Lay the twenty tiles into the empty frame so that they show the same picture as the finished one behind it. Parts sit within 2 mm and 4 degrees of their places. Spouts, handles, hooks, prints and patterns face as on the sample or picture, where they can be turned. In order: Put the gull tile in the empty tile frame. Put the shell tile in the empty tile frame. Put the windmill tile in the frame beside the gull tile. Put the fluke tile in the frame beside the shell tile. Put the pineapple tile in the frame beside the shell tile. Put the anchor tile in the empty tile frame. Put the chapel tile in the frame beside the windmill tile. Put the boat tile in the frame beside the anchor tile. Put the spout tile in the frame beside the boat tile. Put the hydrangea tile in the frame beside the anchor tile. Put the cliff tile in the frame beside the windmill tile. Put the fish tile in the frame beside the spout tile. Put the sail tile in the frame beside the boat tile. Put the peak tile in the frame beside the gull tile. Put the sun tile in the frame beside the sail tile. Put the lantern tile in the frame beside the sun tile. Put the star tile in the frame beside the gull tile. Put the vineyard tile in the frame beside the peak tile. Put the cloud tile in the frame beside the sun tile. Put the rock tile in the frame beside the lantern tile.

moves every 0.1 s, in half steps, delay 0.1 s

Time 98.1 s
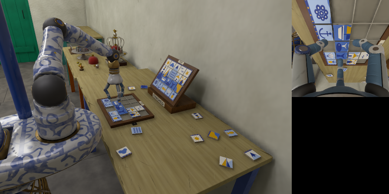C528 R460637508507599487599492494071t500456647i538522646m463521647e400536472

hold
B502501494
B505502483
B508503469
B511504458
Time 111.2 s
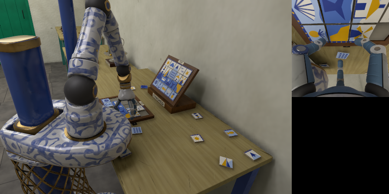C528 R483643470512596475599486494087t500448646i544526647m456526647e453510456

R592482478506512504500t500482500i516509500m484509500
R603486474506514504500t500485501i516509500m484509500
R605490473505514503500t500490500i512507499m488507499
R605492473505514503500t500495500
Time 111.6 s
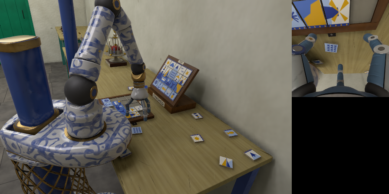C528 R501639466508597478598489485133t500425647i565537647m435537647e465509451

R607494472505514503500t500495499m498501500
R607496472507514502500t500497499
R605498473507512502500t500499500
R605498473507514502500
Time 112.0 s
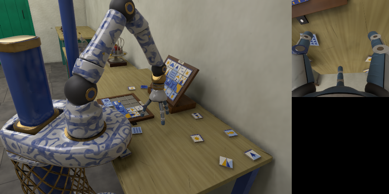C528 R524638460503598482596492474142t500418646i571541646m429541647e480512447

R607500474506514500500
R607502474506514500500
R605502473507514502500
R607502472507514502500
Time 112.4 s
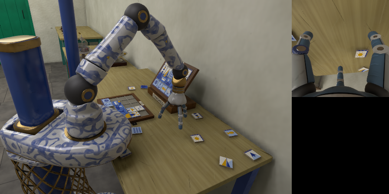C528 R546638455500599486593495464142t500418647i571541646m429541647e493518442

R607504472508514499500
R606506475508512499500
R606506475508512499500
R605508473506514500500
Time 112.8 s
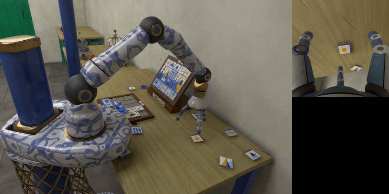C528 R569639449497600491589499455142t500418647i571541646m429541647e507529437

R599510475506514500500
R588512479506510498500
R568512483506508498500
R551512489504506499500
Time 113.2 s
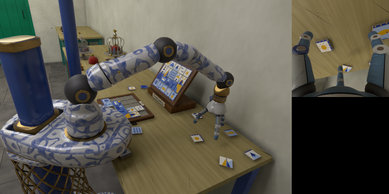C528 R590640444495600496585502447142t500418647i571541646m429541647e520546431

R532510494501504497500
R514508497501502497500
hold
R502500499
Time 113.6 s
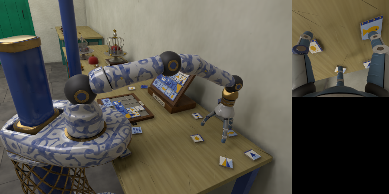C528 R597643442495600498583503444142t500418647i571541646m429541647e524556428

hold
hold
hold
R502514499
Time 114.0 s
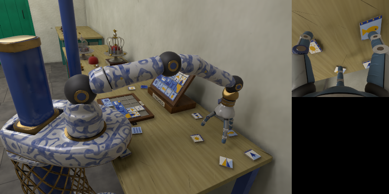C528 R597643442496600498583502444142t500418647i571541646m429541647e524556428

R504526499
R506532498
R506528500
R502520499
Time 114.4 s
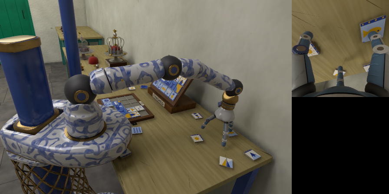C528 R598648442496600498583502444142t500418647i571541646m429541647e525560427

R500510500
R494504496
R487502494
R475500487
